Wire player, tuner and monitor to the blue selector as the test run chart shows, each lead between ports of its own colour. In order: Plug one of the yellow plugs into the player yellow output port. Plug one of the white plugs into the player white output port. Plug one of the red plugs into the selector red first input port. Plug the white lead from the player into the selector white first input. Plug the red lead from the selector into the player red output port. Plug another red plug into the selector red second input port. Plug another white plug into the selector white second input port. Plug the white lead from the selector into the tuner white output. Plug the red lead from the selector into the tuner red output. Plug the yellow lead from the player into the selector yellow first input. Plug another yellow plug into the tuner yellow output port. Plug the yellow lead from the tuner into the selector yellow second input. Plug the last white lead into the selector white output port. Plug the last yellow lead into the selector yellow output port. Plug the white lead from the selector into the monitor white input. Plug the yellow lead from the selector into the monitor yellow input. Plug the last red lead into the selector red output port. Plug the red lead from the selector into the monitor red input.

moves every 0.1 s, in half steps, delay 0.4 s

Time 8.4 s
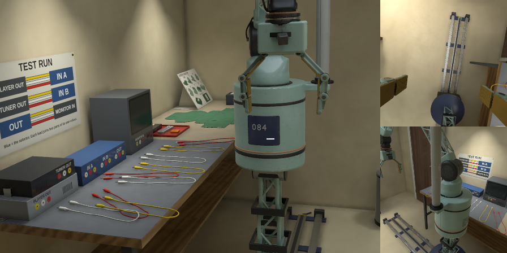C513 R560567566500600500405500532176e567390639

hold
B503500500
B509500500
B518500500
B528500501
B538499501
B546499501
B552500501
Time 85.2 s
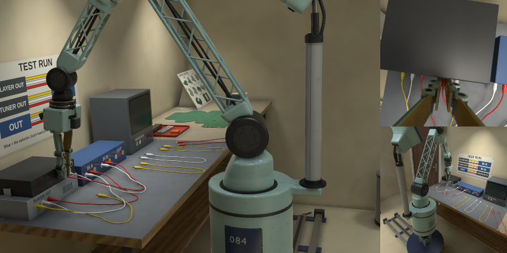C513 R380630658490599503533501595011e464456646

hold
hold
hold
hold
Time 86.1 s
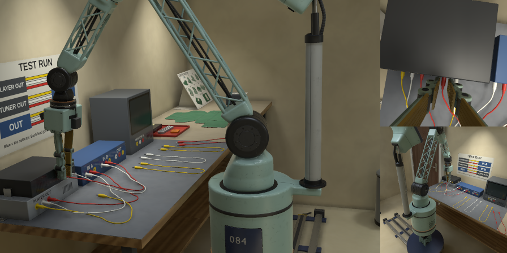C513 R381630658490599503533500595022e464456646

R596522488497512490500
R580542491499508492500
R557540492499504494500
R535524496
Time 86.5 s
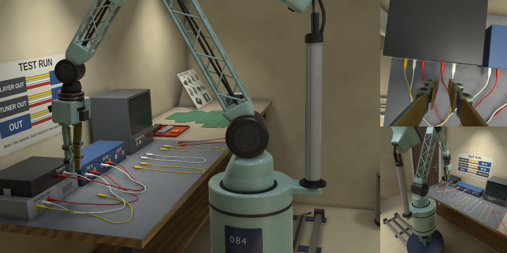C513 R390624657492600503536500593026e474451645

R514512498
hold
hold
hold
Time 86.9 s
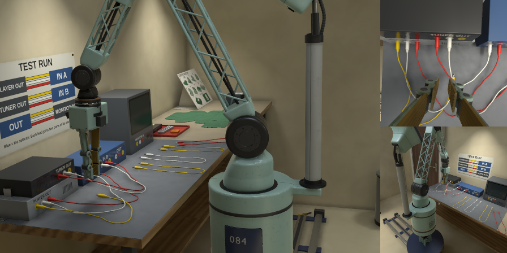C513 R407630655496600502542500591026e478449645

R495516487500502500494
R493534475500506500500
R492558479
R497570492
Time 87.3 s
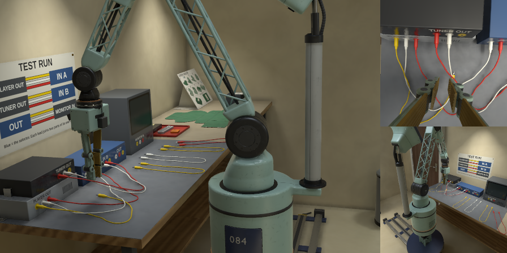C513 R408631655497600502542500591026e477449645

R500566500
R502546502
R508522515
R515508528
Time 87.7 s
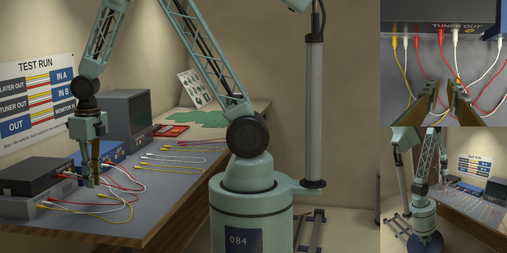C513 R407639651497600502544499590020e470452644

R520500538
R522498541
R520500536
R515500530
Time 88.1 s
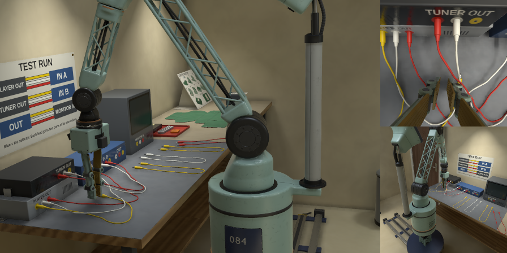C513 R408648653497600502544500590020e461457645

R508510517
R503520506
R500522500
R500518500
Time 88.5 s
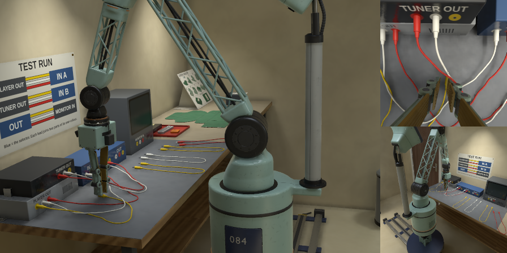C513 R412648660496600501544501590020e464456651

hold
R500504500
hold
R500500500500500500480
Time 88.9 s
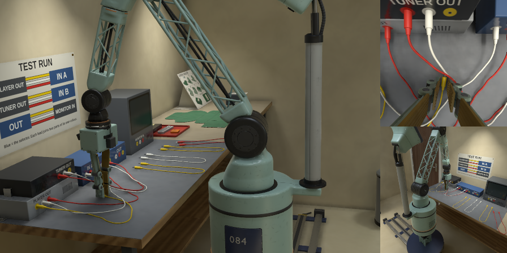C513 R413651663497600501544500590020e461458653

R500500500
hold
hold
hold
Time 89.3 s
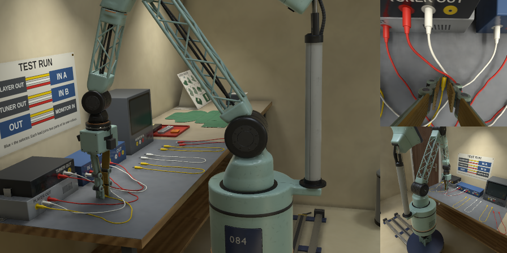C513 R413652663497600502544500590020e460459653

hold
hold
hold
R496486485
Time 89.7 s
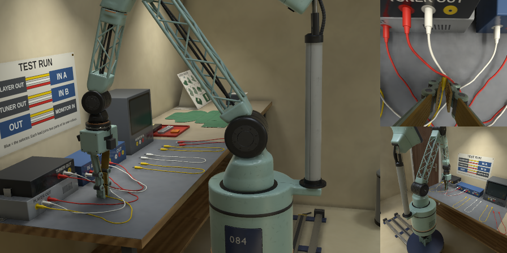C513 R413652663497600502544500590011e460459653

R489474471
R483474450
R478480441
R484460448
R495430471
R504410504
R506416537496498500500
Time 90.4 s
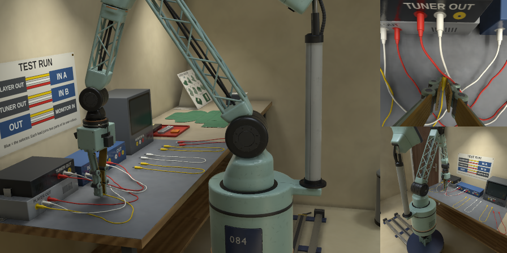C513 R411648657497600502544499590011e462457648

R504446573496496498500
R503478601498494498500
R501500615502494498500
R501502615504494498500
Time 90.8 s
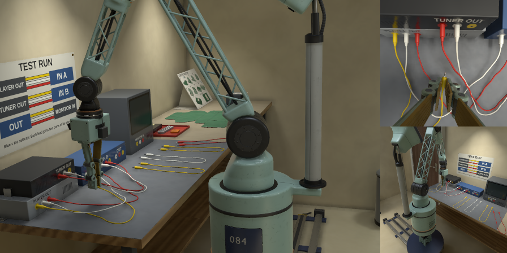C513 R409636650496600503544499590011e473451643

R501502615506494501500
R501502617506494501500
R501506615506494501500
R500514611506494499500
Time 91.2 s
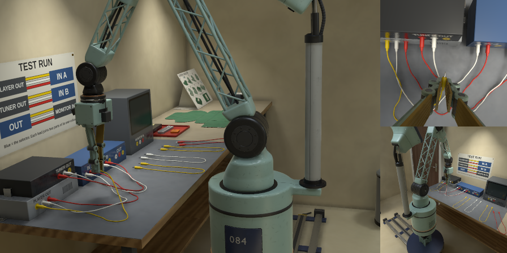C513 R409629668497600499540502592011e479449652

R495524596504494498500
R491536580
R489544561506498501500
R487548549
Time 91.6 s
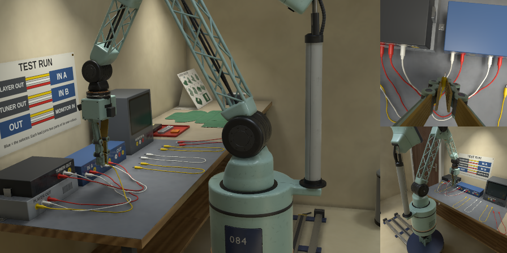C513 R409629692496600499536502593011e478451664

R486548533
R488540521
R495522511
hold
